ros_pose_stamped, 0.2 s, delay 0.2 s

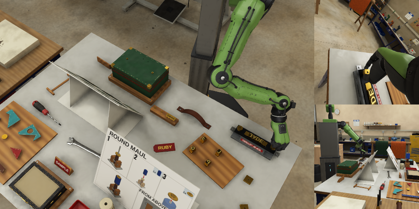R 310 -486 866, -10 -9 -99, 49 -87 3, 7, tips 10 31 123, 17 61 124, 7 45 63, -10 43 56. Base. Camera 13 -1294 2150, -18 56 -81, 96 29 -1
pose: {position: {x: 0.3098, y: -0.4856, z: 0.8662}, orientation: {x: 0.965, y: 0.252, z: -0.059, w: 0.031}}
gripper: {position: 0.0069}
thumb: {thumb_x: 0.0102, thumb_y: 0.0309, thumb_z: 0.1232}
index: {index_x: 0.0174, index_y: 0.0607, index_z: 0.1240}
middle: {middle_x: 0.0066, middle_y: 0.0449, middle_z: 0.0631}
ring: {ring_x: -0.0098, ring_y: 0.0425, ring_z: 0.0557}
base: {forward: 0.0000, left: 0.0000, turn_left: 0.000}

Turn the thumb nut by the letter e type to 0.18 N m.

pose: {position: {x: 0.3030, y: -0.4901, z: 0.8662}, orientation: {x: 0.996, y: 0.080, z: -0.024, w: 0.019}}
gripper: {position: 0.0000}
thumb: {thumb_x: 0.0232, thumb_y: 0.0639, thumb_z: 0.1082}
index: {index_x: 0.0207, index_y: 0.0345, index_z: 0.1116}
middle: {middle_x: 0.0066, middle_y: 0.0444, middle_z: 0.0634}
ring: {ring_x: -0.0108, ring_y: 0.0435, ring_z: 0.0558}
